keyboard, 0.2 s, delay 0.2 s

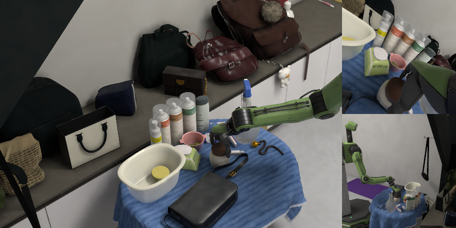R 126 1279 1475, 0 100 0, -56 0 83, 55, tips 15 -1 124, 15 94 125, 6 43 74, -10 40 66. Camera 1363, -3 60 80, 100 5 0

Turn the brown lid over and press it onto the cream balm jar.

> d2 r24 s3 i1 e2 x1
